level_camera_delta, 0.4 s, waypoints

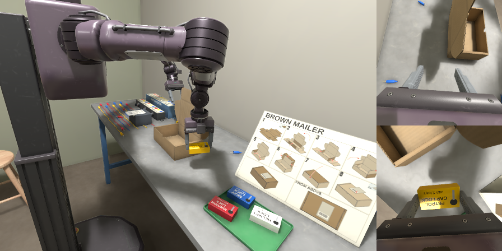R 69 384 718, 7 100 4, 99 -7 14, 84. L -43 319 1175, 30 80 -52, -85 -2 -52, 68. Base. Camera 1303, 3 38 92, 100 -7 0

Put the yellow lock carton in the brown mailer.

R448492599499467501497 L499500501 B500500500
